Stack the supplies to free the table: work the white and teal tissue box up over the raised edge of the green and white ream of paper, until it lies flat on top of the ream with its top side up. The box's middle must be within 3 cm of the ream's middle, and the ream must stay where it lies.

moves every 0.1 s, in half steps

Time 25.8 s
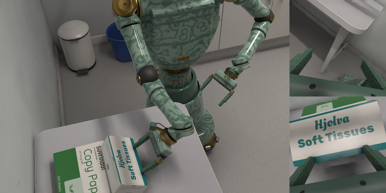C547 R476793437422558477472499596110e486757514 L557815534430549448434484574110e631765621

hold
R500498500
hold
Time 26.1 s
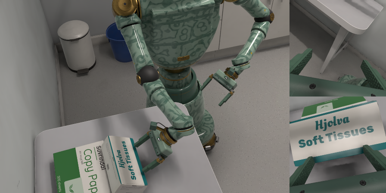C547 R476792437422558477472499596110e486757514 L557815534430549448434484574110e631765621

hold
hold
R514504507501500494500
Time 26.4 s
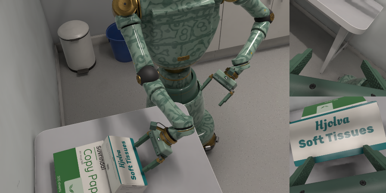C547 R476792437422558477472499596110e486757514 L557815534430549448434484574110e631765621

R527512512501500487500
R527528510
